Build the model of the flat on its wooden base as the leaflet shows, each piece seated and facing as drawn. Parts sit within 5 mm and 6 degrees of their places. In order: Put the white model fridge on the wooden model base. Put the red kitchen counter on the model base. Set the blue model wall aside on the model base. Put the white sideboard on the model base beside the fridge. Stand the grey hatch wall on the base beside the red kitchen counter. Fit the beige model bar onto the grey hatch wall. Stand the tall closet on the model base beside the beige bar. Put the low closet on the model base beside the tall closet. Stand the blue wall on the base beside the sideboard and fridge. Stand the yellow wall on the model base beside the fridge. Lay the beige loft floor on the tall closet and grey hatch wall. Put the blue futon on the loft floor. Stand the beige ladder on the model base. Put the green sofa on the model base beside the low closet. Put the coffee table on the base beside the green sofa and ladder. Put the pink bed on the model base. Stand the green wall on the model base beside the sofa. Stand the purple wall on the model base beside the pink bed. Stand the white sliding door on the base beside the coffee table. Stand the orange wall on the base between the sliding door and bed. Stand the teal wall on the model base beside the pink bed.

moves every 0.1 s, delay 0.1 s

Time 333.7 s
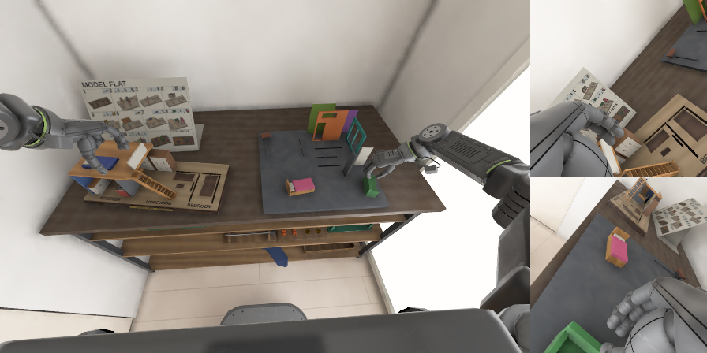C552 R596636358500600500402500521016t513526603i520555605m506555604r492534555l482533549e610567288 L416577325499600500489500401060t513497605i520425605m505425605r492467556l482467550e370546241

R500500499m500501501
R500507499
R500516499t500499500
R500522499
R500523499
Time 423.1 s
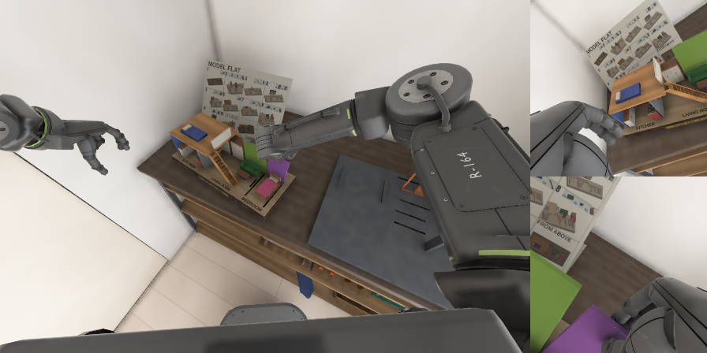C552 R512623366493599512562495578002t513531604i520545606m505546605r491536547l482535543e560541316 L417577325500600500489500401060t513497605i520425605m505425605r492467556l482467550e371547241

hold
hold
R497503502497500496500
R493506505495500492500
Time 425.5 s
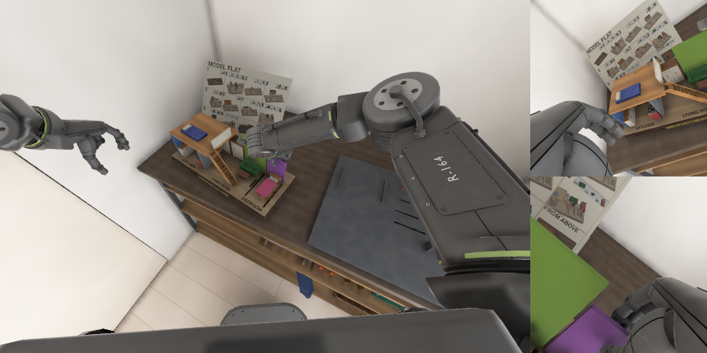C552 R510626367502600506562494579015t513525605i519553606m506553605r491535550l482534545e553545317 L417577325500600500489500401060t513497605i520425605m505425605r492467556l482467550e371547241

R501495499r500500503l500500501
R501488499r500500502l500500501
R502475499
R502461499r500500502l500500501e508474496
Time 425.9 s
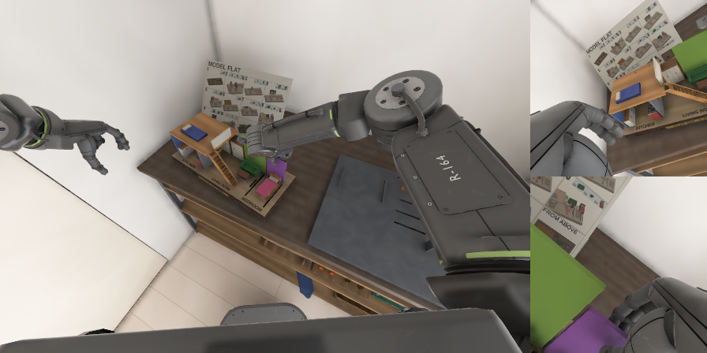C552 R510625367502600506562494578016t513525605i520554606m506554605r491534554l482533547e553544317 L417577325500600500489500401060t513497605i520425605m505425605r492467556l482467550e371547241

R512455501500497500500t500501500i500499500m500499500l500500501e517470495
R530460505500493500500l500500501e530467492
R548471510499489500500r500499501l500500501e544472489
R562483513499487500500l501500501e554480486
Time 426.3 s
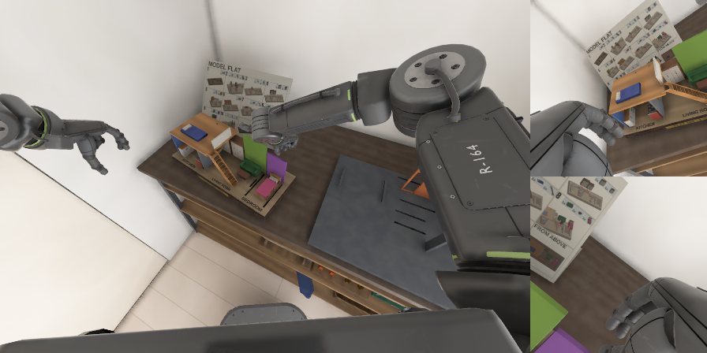C552 R515612369502600506559494581015t513526605i520553606m505553605r491534555l482533549e559536315 L417577325500600500489500401060t513497605i520425605m505425605r492467556l482467550e371547241

R568492514498485500500e562495484
R571496514498484500500e568510481
R571499514498484500500l500500501e570521477
R572499514499484500500e565522474
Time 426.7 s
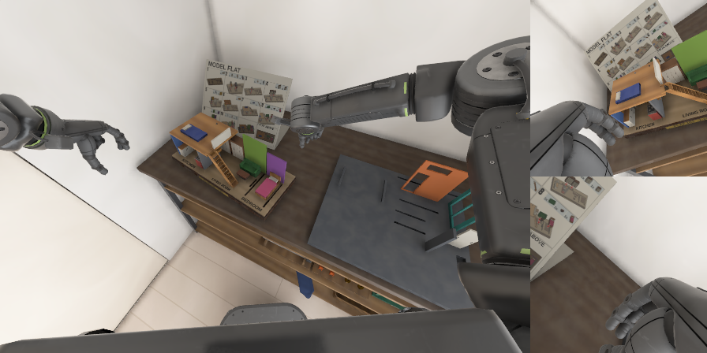C552 R534609373501600504545496589014t513526605i520553606m505553605r491533556l482533549e576532311 L417577325500600500489500401060t513497605i520425605m505425605r492467556l482467550e371547241

R572499515499484500500
R573499515500484500500
R572499515499484500500e543515471
R572499515499484500500
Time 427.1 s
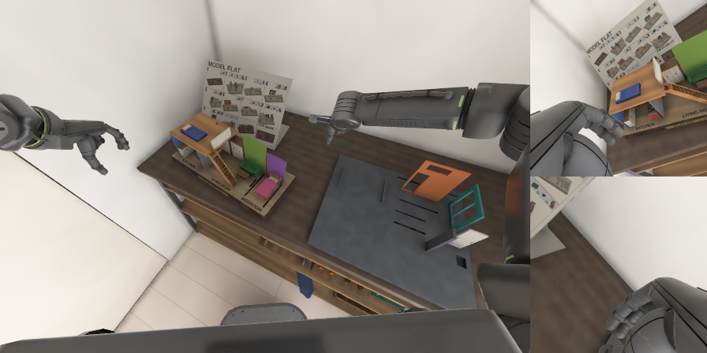C552 R556609378500600502529498596014t513526605i520553606m505553605r491533556l482533550e595538302 L417577325500600500489500401060t513497605i520425605m505425605r492467556l482467550e370547241

R572499515499484500500
R572499515500484500500
R571499514500484500500
R570498514500484499500
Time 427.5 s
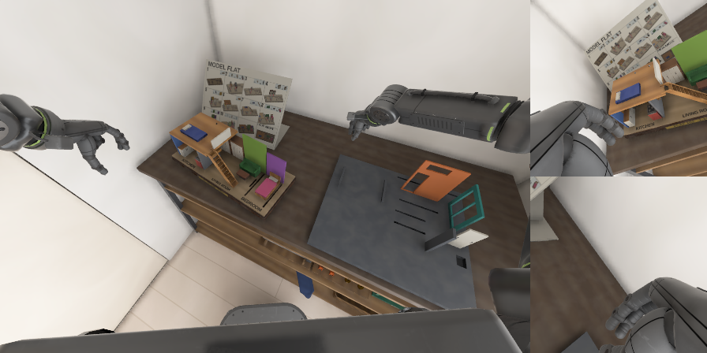C552 R578609383499600501512500599014t513526605i520553606m505553605r491533556l482533550e605542295 L417577325500600500489500401060t513497605i520425605m505425605r492467556l482467550e370547241

R565499513500486499500
R556498512501487499500
R541499508501491500500
R524499504501494500500
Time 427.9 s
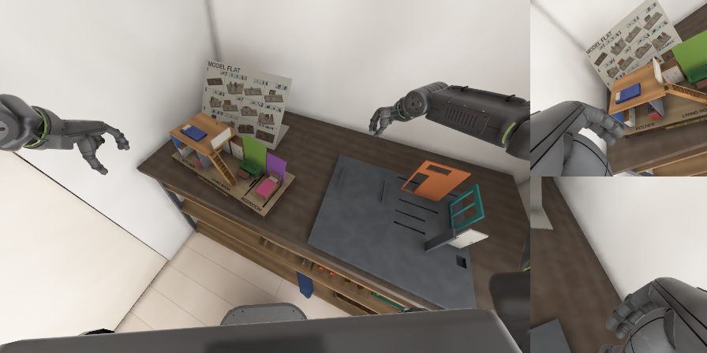C552 R597609387500600500497500600014t513526605i520553606m505553605r491533556l482533550e608546292 L416577325500600500489500401060t513497605i520425605m505425605r492467556l482467550e370547241

R511499501
hold
hold
hold
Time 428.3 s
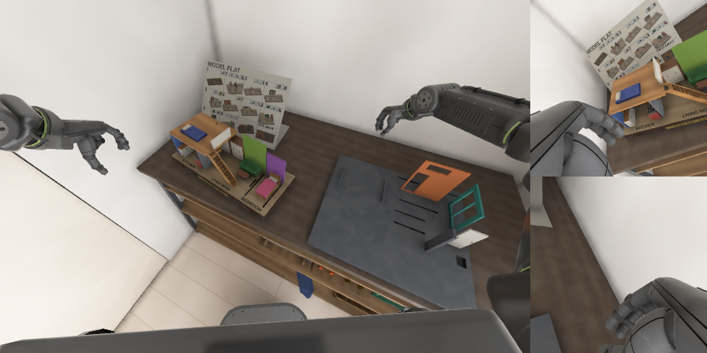C552 R602609388499600500493500600014t513526605i520553606m505553605r491533556l482533550e608548292 L417577325500600500489500401060t513497605i520425605m505425605r492467556l482467550e370547241

R500499499
hold
B499501497
B497503486
B494507472
B491511457
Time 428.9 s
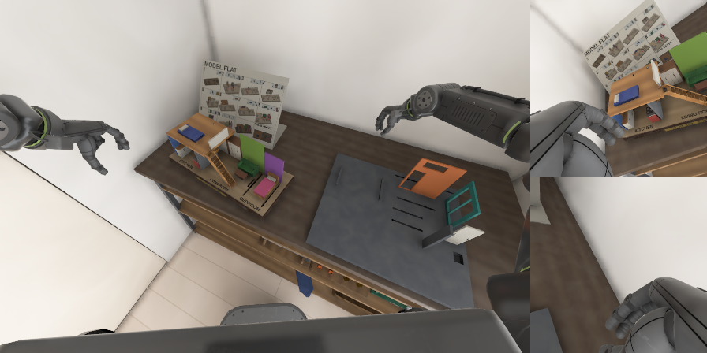C552 R602609388500600500493500600014t513526605i520553606m505553605r491533556l482533550e608548292 L416577325499600500489500401060t513497605i520425605m505425605r492467556l482467550e370547240

B488515445
B486517435
B485519429
B484519426
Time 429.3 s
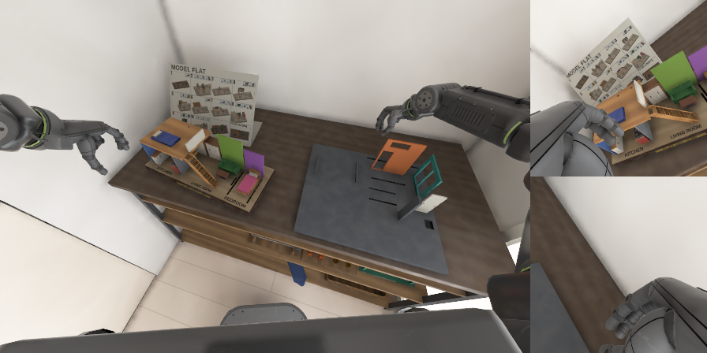C552 R602609388500600500493500600014t513526605i520553606m505553605r491533556l482533550e607548296 L417577325500600500489500401060t513497605i520425605m505425605r492467556l482467550e371547238

B484519426
B485518429
B487517436
B489514446
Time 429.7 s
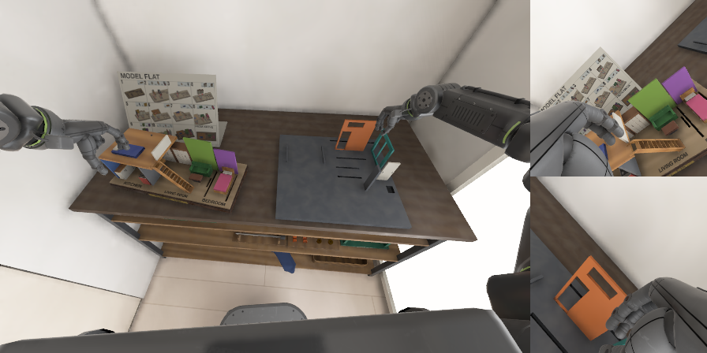C552 R602609388499600500493500600014t513526605i520553606m505553605r491533556l482533550e607549296 L416577325499600500489500401060t513497605i520425605m505425605r492467556l482467550e371547239

B491511458
B494507472
B497503487
hold
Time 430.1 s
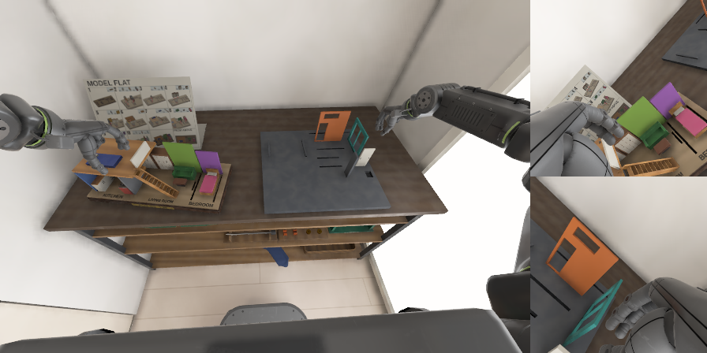C552 R602609389500600500493500600014t513526605i520553606m505553605r491533556l482533550e608549294 L417577325500600500489500401060t513497605i520425605m505425605r492467556l482467550e371547241

hold
hold
hold
hold
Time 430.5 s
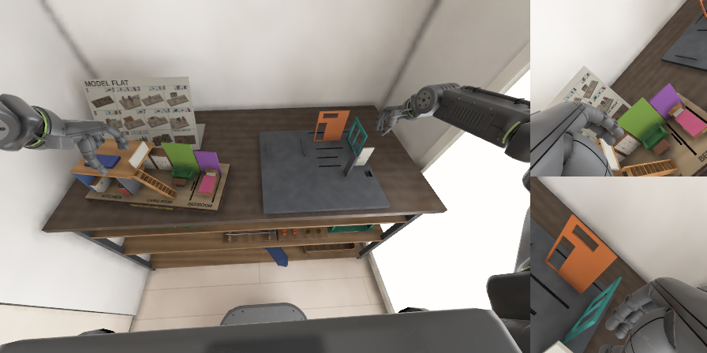C552 R602609388500600500493500600014t513526605i520553606m505553605r491533556l482533550e608549292 L416577325499600500489500401060t513497605i520425605m505425605r492467556l482467550e370547241

R499513498
R499528498
R499538498
R499538498500501499500
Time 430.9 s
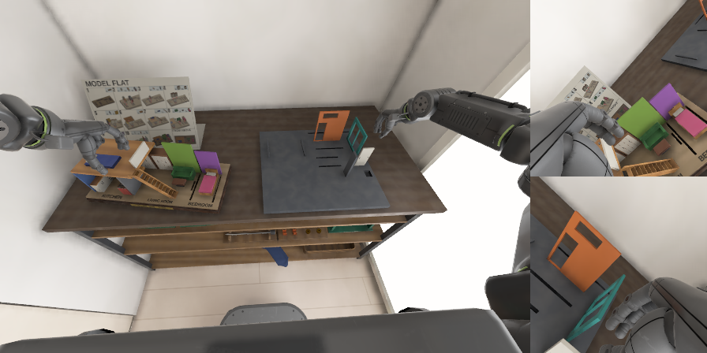C552 R601614388500600500493500600014t513526605i520553606m505553605r491533556l482533550e608550293 L417577325500600500489500401060t513497605i520425605m505425605r492467556l482467550e370547241

R499527498
R499515498
R499506498500500500500
hold
